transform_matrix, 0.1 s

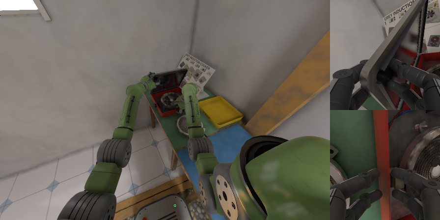R 633 -323 53, 37 2 -93, 93 6 37, 15, tips 19 -14 146, 18 17 147, -18 18 146, -18 -12 146. L 793 -200 248, 72 -66 -19, -63 -52 -58, 3, tips 19 12 145, 18 -7 144, -18 -9 144, -18 11 145. Base. Head -20 46. Camera 111 -29 651, 66 -23 -72, -33 -94 0
right matrix: -0.063 0.928 0.368 0.633 0.998 0.059 0.022 -0.323 -0.001 0.369 -0.929 0.053; gripper: 0.015; thumb: 0.019 -0.014 0.146; index: 0.018 0.017 0.147; middle: -0.018 0.018 0.146; ring: -0.018 -0.012 0.146
left matrix: -0.285 -0.630 0.722 0.793 -0.543 -0.515 -0.663 -0.200 0.790 -0.581 -0.195 0.248; gripper: 0.003; thumb: 0.019 0.012 0.145; index: 0.018 -0.007 0.144; middle: -0.018 -0.009 0.144; ring: -0.018 0.011 0.145
base: 0.000 0.000 0.000
head: -0.341 0.798

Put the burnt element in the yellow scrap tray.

right matrix: -0.063 0.927 0.369 0.632 0.998 0.059 0.022 -0.323 -0.001 0.370 -0.929 0.053; gripper: 0.020; thumb: 0.019 -0.019 0.147; index: 0.018 0.018 0.147; middle: -0.018 0.019 0.146; ring: -0.018 -0.018 0.146
left matrix: -0.288 -0.622 0.729 0.793 -0.539 -0.524 -0.660 -0.200 0.792 -0.582 -0.184 0.249; gripper: 0.000; thumb: 0.019 0.000 0.140; index: 0.018 0.011 0.134; middle: -0.018 0.014 0.131; ring: -0.018 -0.010 0.134
head: -0.339 0.798
